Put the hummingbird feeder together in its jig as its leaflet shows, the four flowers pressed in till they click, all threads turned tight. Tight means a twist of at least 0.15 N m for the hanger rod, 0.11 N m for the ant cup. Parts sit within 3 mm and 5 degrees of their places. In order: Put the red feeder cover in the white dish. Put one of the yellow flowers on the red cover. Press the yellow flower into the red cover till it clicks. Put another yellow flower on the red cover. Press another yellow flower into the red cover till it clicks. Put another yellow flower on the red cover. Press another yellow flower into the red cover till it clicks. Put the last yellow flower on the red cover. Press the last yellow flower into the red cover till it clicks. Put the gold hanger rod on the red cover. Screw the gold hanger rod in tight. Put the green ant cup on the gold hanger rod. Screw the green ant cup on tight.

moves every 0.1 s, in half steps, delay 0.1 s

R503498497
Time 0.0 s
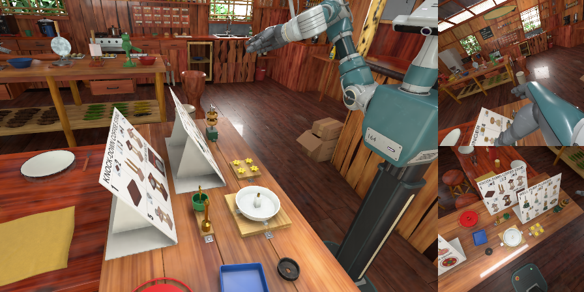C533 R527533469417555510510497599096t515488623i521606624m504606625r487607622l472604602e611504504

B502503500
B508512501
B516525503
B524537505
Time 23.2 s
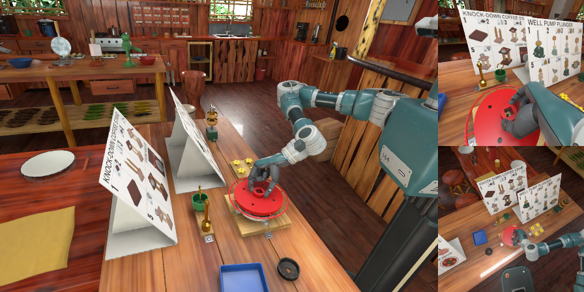C533 R537627384478587456411500545019t515522624i516568625m506545563r490543556l478542551e575578476

hold
R501498498
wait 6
R501500496
hold
hold
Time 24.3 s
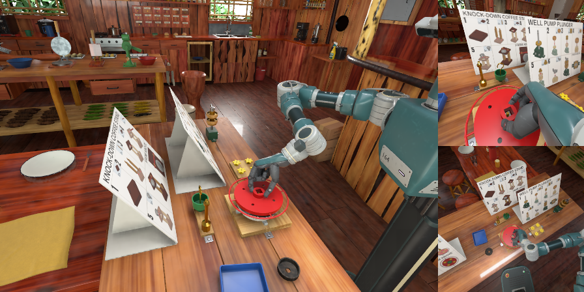C533 R537627384478587456411500545019t515522624i516568625m506545563r490543556l478542551e575578475

R503498499
hold
R503500497t505535487
R504504493500502500500
R504508495
R503510497
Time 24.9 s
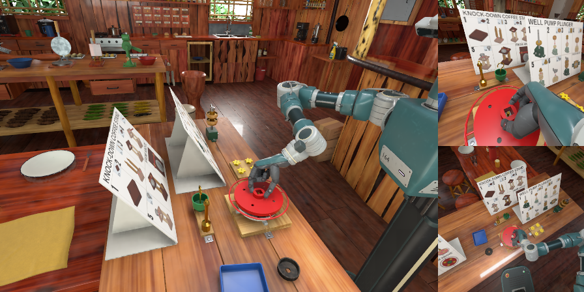C533 R537628383478587456411501546019t516522624i516568625m506545563r490543556l478542551e575578475

R503510499
R503510499
R501510496
R501508496
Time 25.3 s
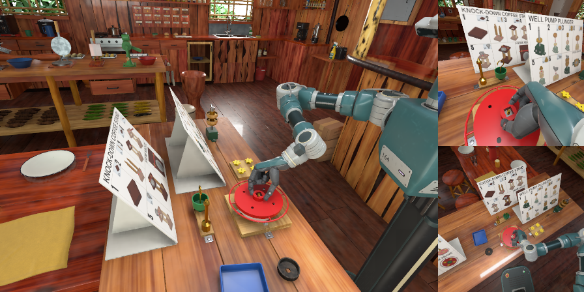C533 R537630383478587456411501546019t516522624i516568625m506545563r490543556l478542551e575580475

R503508499
R503510499e502500501
R503510497
R501510498
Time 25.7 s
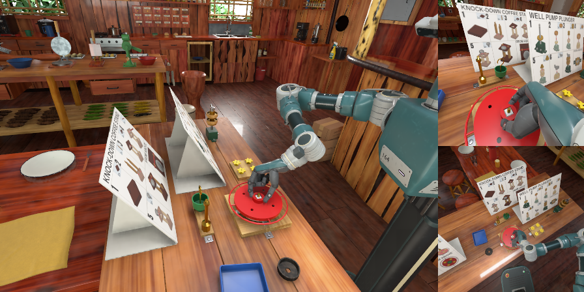C533 R537632383478587456411500546019t516522624i516568625m506545563r490543556l478542551e575580474

R501498498500500500500
hold
R501500496
hold
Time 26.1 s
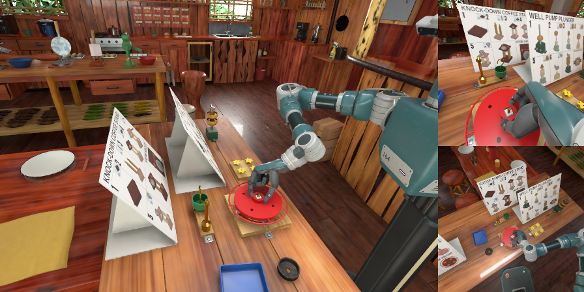C533 R537632383477587456411500546019t517522624i516568625m506545563r490543556l478542551e575580474

hold
hold
Rt503532489i505469488
Rt501515497i502485496
Rt501500500i501500500
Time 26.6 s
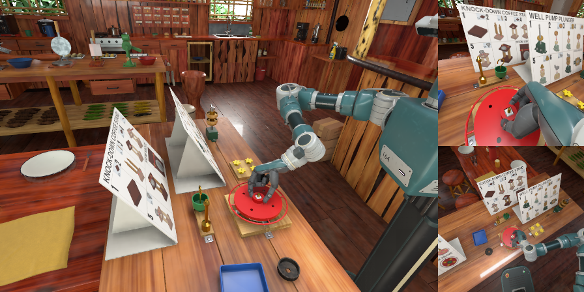C533 R537632383477587456411500546019t516522624i514568625m506545563r490543556l478542551e575580474

Rt500499500i501501500
Rt500498500i501501500
Rt500498500i501501500
Rt500496500i500503500
Rt500493500i500509500m500499505r500498503l500498504
Rt499494500i499510500m500498507r500499503l500499503
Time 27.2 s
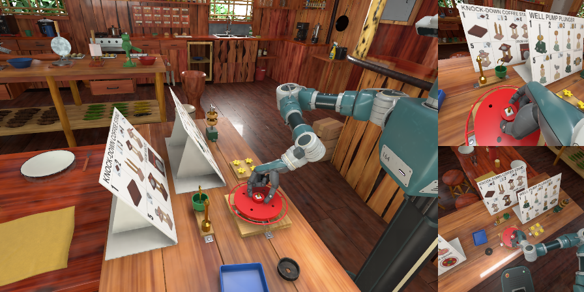C533 R537632383477587456411500546027t516517624i516574626m506544564r490543557l478541551e575580474

Rt499497500i500509500m500499509r500498506l501498506
Ri500506499m500500506
R501486503m500501504l500500503
R502466507t499503500i499500500m500500502r500499504l500500503
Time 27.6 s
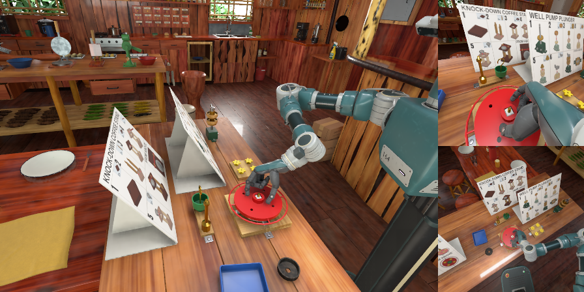C533 R537631383477587456411500546035t516514624i515584625m506543573r490541563l479539557e575580475

R502460532503504499500t499506500i499494501
R502468564504508499500i500494501m500500501
R502482589504512499500t500503500i500495500
R502492602505512497500t500499500
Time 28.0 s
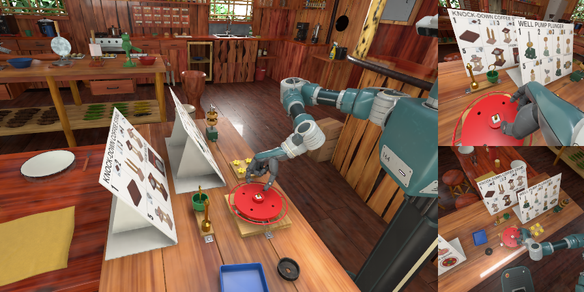C533 R537625396475588459414500551027t515519624i515578626m506543574r490540566l479539559e583575484

R501498606505512497500t501509499i501490499m500500499r500501499l500500499
R502500606505514497500t500501500i500497500m499500500r499500500l501500500
R502500606507514498500t501510498i501490498m500500499r500500499l500500499e588484557
R501498606507514498500t500496500i500502500m500500501r500500501l500500501e587482548
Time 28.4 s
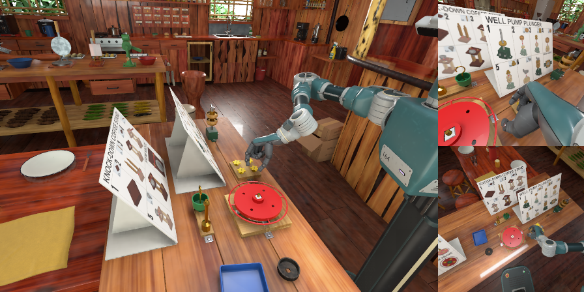C533 R537625417474589464419500558020t515523624i515573625m506543574r490540565l479539559e597573495

R501498606507514498500
R502500606505514497500
R502512596504512499500
R502530577504510499500
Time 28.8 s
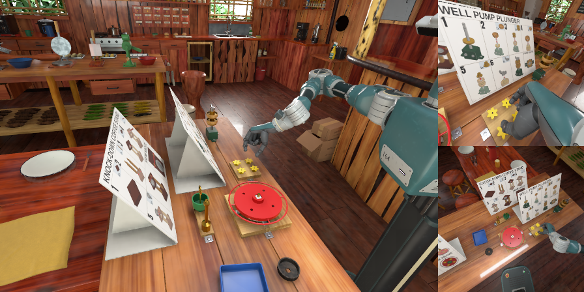C533 R537625441472591470425499566024t515520624i515574625m506543575r490540566l478539560e616570504

R501542547
R500544519
R501532503
hold
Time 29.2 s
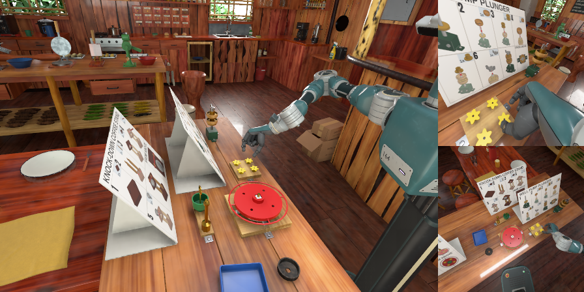C533 R537634450472592472427498568024t515520624i515574625m506543575r490540566l478539560e623572506

hold
hold
hold
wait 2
R504516493502502501500
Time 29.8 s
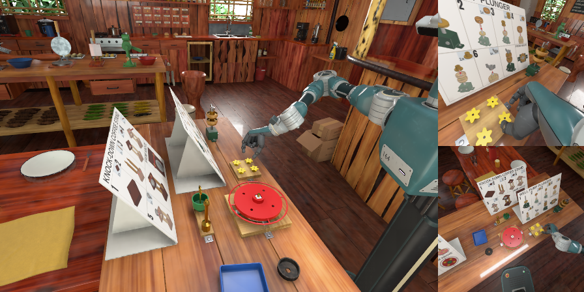C533 R537635449471592472427498568024t515520624i515574625m506543575r490540566l478539560e623573506

R506532487
R504536489
R502528494
R503516497
